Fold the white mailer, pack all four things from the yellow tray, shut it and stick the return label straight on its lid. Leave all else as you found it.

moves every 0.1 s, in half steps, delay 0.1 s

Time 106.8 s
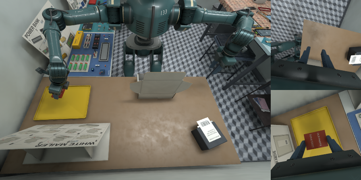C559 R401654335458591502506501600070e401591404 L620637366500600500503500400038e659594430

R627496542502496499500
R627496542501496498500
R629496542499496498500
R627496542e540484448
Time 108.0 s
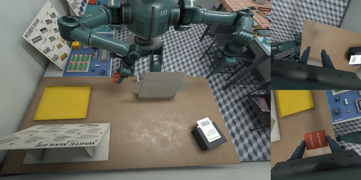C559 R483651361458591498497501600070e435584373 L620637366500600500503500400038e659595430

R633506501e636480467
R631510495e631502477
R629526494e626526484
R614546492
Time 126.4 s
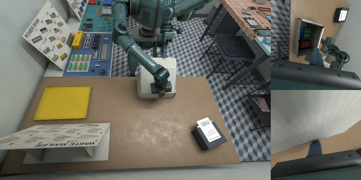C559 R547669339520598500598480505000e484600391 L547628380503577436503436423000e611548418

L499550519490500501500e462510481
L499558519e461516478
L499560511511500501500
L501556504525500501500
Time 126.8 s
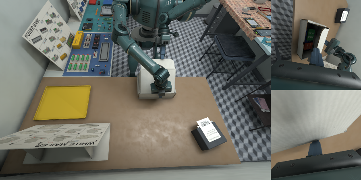C559 R547669338521598500598479504000e484600391 L547638386503573432503432427000e604549415

L501548496
L501544487502500499500
L501538479
L501530473
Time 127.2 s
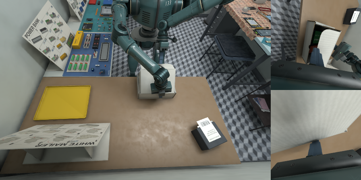C559 R547669338521598500598479504000e484600391 L547647385503579439503439421000e603555410

L502524468502500501500
L502520468506500500500
L501514466513500501500e514508496
L501508466517500502500e517502502
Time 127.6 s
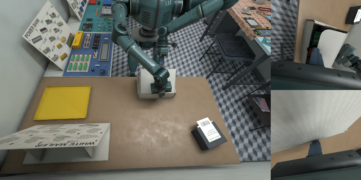C559 R547669339520598500598480504000e484600391 L547652380503581442503442419000e603560407

L502504470519500501500e517506502
L501502473516500500500
L501500481511500501500
L500500492
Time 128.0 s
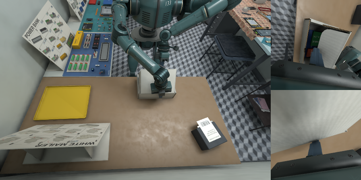C559 R547669339520598500598480504000e484600391 L548653374502588453504453412000e607561407

hold
hold
L499494511
R501496504 L500488523
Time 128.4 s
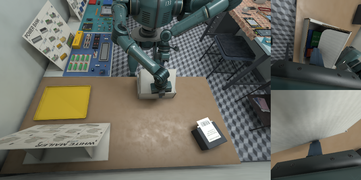C559 R547669339520598500598480504000e484600391 L548653374502588453504453412000e608561407

R498464499 L499482527
R490428492 L501482525
R479412499 L500486515
R473418514501500498500
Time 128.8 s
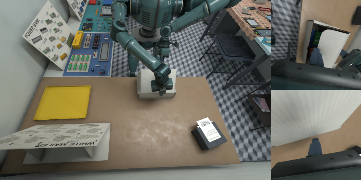C559 R545659338520598501598480505000e483596391 L547649380502588453504453412000e608558409

R472440543501500496500
R475470567500500494500e422460511
R483500560
R493522541 L500504500
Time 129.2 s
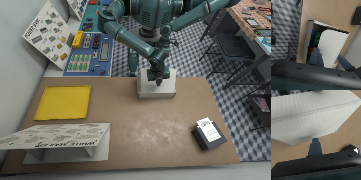C559 R540648348524597500597476505000e469586392 L547649380502588453504453412000e608558409

R501526525502500499500 L499522496506500500500
R500518516 L500538494512500499500
R500518515 L499536488513500501500
R501518510 L500528485513500501500
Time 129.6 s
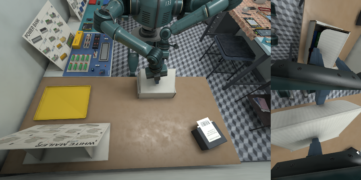C559 R539652353524597500597476505000e464585393 L547654379502591459504459409000e608561407

R501518510 L500522485511500501500
R501520510 L501520487509500502500
R501522510 L500520492509500502500e498512494
R501522510 L499520498508500500500
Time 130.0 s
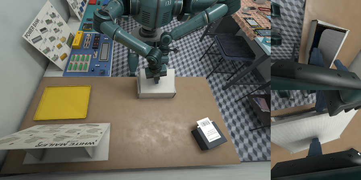C559 R539654354524597500597476505000e464586393 L547660377501594467504467406000e609566405

R500522508 L498518501508500500500
R500524508 L498516501506500500500
R500524508 L499508498504500501500
R500524508 L499500498
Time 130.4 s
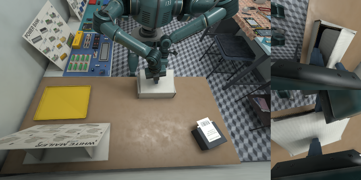C559 R539656356525597500597475505000e463587393 L547664378502596473504472404000e608569403

R500522506
hold
hold
hold
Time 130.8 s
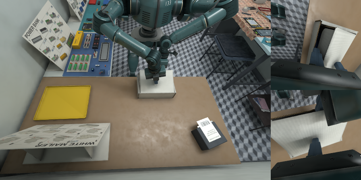C559 R539657356525597500597475505000e463587393 L547664378502596473504473404000e608569403

R501520504 L529472515492500500526
R499524504 L565448532484500500500
R500526506 L598446519477500500500
R500526506 L614462492473498499500e617494555
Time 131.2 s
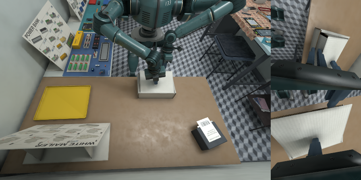C559 R539659357525597501597475505000e463588393 L556657382501594466504466406014e615564407

R501526504 L612474463470496496500e631546547
R501524502 L607484436467492494500e612568540
R500524500 L581500403469488492500e564570514
R500520500 L553512382468484490500e514560484
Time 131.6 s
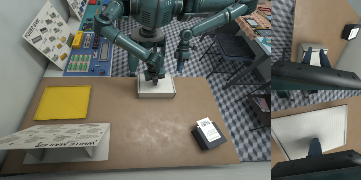C559 R539663357524597501597476504000e463590393 L580652373505584446506446416026e640570418

L540518371470482489500e483546467
R498506499 L533518371471482491500e465532462
R490478494 L531518371471482491500e458532460
R478448487501500504500 L531518371471482491500e454536459
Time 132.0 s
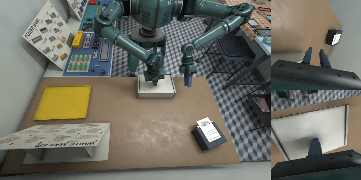C559 R539664357524597501597476505000e463591393 L589655346519570431512428431026e639580413

R459440472500500506500 L530516374471484491500
R441454460500500506500 L530516376471484491500
R431462452500500506500 L530518374471482491500
R434466456500500508500 L526516381471484491500
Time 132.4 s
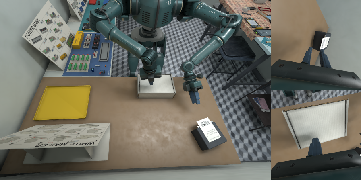C559 R529652351520598501598480505000e460586394 L596659318533552421514415450026e629590404

R460480476 L514510430482492495500
R488494493 L502504477
L497498497498500501500
hold
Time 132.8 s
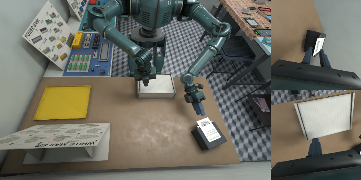C559 R522649346518598501598482505000e457584395 L599661306539542418514410460026e620599400

R499502498
hold
L500500500
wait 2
L494496500
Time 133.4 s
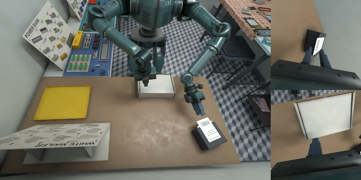C559 R522649346517598501598483505000e457584395 L599661306539542418514409460026e620599400

L489494499
L495498491
L507506479
R500500500 L512510474
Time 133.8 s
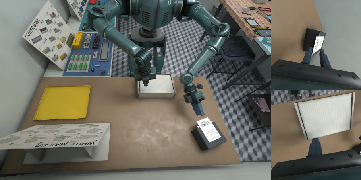C559 R522649346517598501598483505000e457584395 L598660304539542418514409460026e619599399

L514510474e484510494
L509508479
L507504486
L504502493
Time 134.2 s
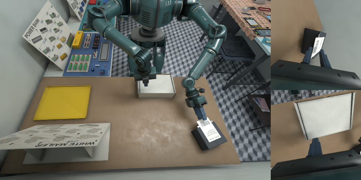C559 R522649346517598501598483505000e457584395 L600662299539542418514409460026e616601398

hold
hold
hold
L500500500498500501474
hold
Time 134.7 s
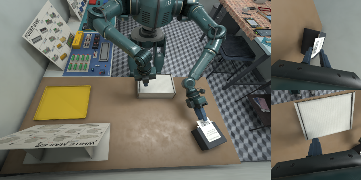C559 R522649346517598501598483505000e457584395 L601662299539542418514409460026e615601398

hold
hold
hold
hold
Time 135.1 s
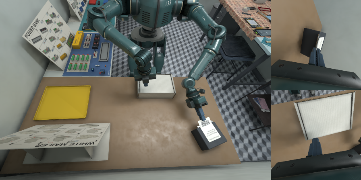C559 R522649346517598501598483505000e457584395 L601661298539541418514409461001e615602398

hold
hold
hold
hold
L498458507
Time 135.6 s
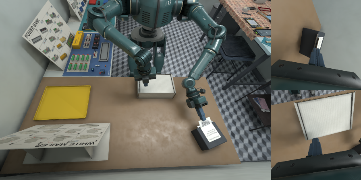C559 R522649346517598501598483505000e457584395 L601661298539540417513409462000e615601398

L494410516505500503500
L488392539505504503500
L484414562509508502500
L480448586513510503500e553434535
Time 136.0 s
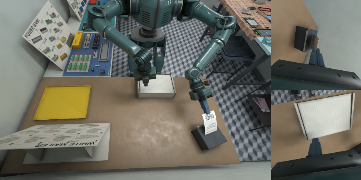C559 R522649346517598501598483505000e457584395 L599644304537543418514410459000e621591401

L473476607515514502500e554448539
L471494616517516502500e552462540
L472496617517514502500e546466539
L472498619518514504500e542470538
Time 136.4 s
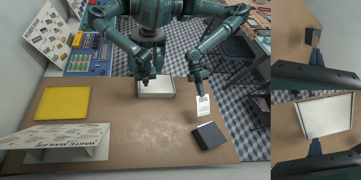C559 R522649346517598501598483505000e457584395 L593639327527553420510415448000e633579409

L472498617518516504500e537476538
L472496619517516502500e535478536
L470498618515516502500e525482531
L453500608507514502500e503486510
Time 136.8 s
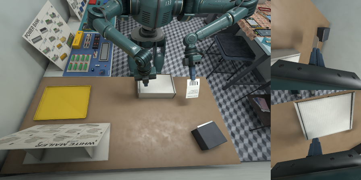C559 R522649346517598501598483505000e457584395 L587638353517563424505422437000e641574417

L433502589496510501500e469490477
L410506551481506499500e417502438
L393510517468502498500e373518412
L382512499462502498500
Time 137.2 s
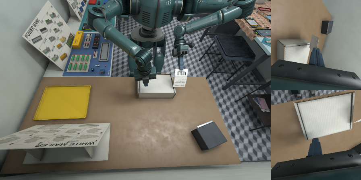C559 R522649346517598501598483505000e457584395 L571639368511556418501418443000e635572413

L381512495461500500500e337542432
L381518497467500501500e326518462
L390520499475500501500e333504487
L432512500485500500500e401502500
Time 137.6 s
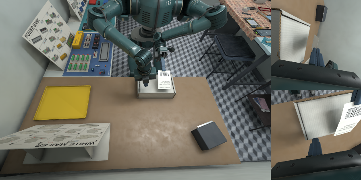C559 R522649346517598501598483505000e457584395 L545642367511533406501406467000e600578398

hold
hold
hold
hold
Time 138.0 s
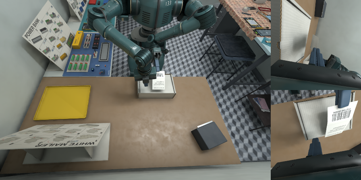C559 R522649346517598501598483505000e457584395 L540643367511529405501404471000e587578398

L498514509
L497526519500502500500
L496528518
R502500501501500502500 L499524511
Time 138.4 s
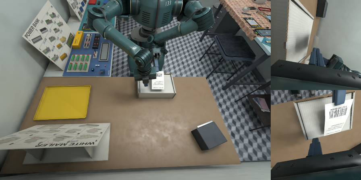C559 R522649346517598501598483505000e457584395 L539647369510529405501404471000e585581398

R519504503500500508500 L499520504
R540506504500502515500 L501518502
R552508507498502517500 L502526508
R550510507498502517500 L502532514
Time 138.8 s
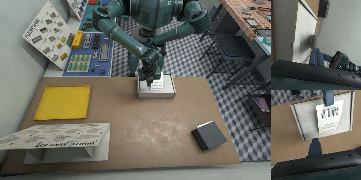C559 R527650347510599501599490504000e463584394 L539651370510529405501404471000e583584397

R544514509500502515500 L498534515
R544522511499502511500 L499534511
R541530514500502506500 L500530506
R537532515 L501524502
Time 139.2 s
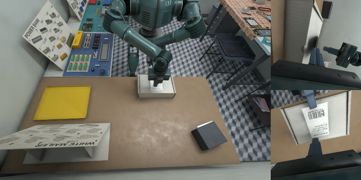C559 R537654349500600500600500502000e476584392 L539658373510529405501404471000e580590397

R521520509 L501514502
R507506502
R500500500
hold
R500502500
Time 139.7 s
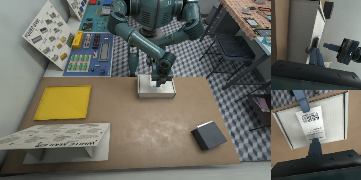C559 R541657350500600500600500502000e481586392 L539661373510529405501404471000e579593397

R499516502e502500499
R499530504
R501528504 L500500500
R501522502
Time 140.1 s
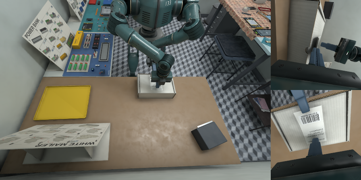C559 R541661351500600500600500502000e481587392 L539661373510529405501404471000e579593397

R500516500
R500514500
R500508500
hold
